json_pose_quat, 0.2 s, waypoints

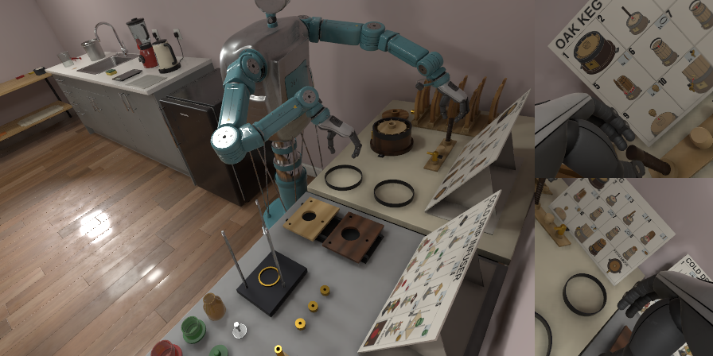R 412 -271 962, 0 0 -100, 100 0 0, 59, tips 15 10 124, 24 84 125, 6 84 125. L 694 136 890, 0 1 -100, -98 19 1, 25, tips 16 -26 124, 24 -67 125, 7 -65 125. Base. Camera 745 -1104 1575, -51 62 -60, 85 49 -21
{"right": {"position": [0.412, -0.271, 0.962], "rotation": [0.000, 0.707, 0.707, 0.000], "gripper": 0.059, "thumb": [0.015, 0.010, 0.124], "index": [0.024, 0.084, 0.125], "middle": [0.006, 0.084, 0.125]}, "left": {"position": [0.694, 0.136, 0.890], "rotation": [0.000, 0.638, -0.770, -0.004], "gripper": 0.025, "thumb": [0.016, -0.026, 0.124], "index": [0.024, -0.067, 0.125], "middle": [0.007, -0.065, 0.125]}, "base": [0.000, 0.000, 0.000]}

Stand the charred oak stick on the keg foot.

{"right": {"gripper": 0.060, "thumb": [0.015, 0.009, 0.124], "index": [0.024, 0.085, 0.125]}, "left": {"position": [0.694, 0.136, 0.877], "rotation": [0.000, 0.638, -0.770, -0.003], "gripper": 0.018, "thumb": [0.015, -0.028, 0.124], "index": [0.024, -0.063, 0.125], "middle": [0.007, -0.060, 0.125]}}
